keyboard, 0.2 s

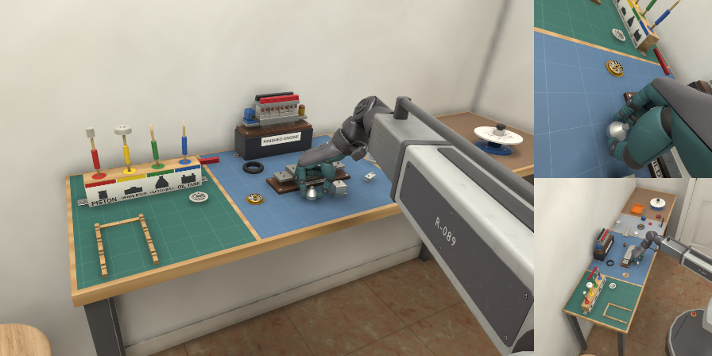R 126 456 765, 0 100 -1, -95 0 30, 21, tips 15 27 121, 24 63 123, 6 63 123, -8 30 75, -17 31 67. Base. Camera 475, 2 48 88, 100 -4 0

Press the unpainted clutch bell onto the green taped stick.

> r27 w1 x15 index 0 -2 0 middle 0 -1 -1 ring 0 -1 -3 little 1 0 -4
